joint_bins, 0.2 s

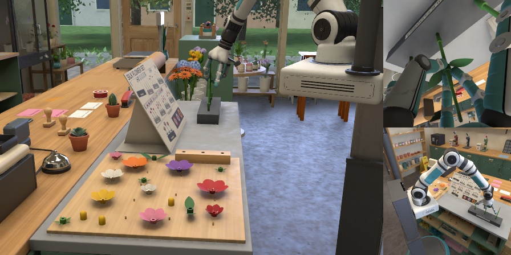R joints 29 37 101 32 32 -76, 618 -234 161, 34 13 -93, 87 34 36, 12, tips 0 -13 146, 104 -34 137, 8 12 146, -9 12 147, -98 -32 140. Torso joints 822. Base. Camera -220 1408 484, 47 -83 -29, -87 -50 1

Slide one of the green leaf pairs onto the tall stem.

137 132 140 196 120 56 0 128 128 128 128 128 128 128 128 128 128 128 128 128 128 128 128 128 128 128
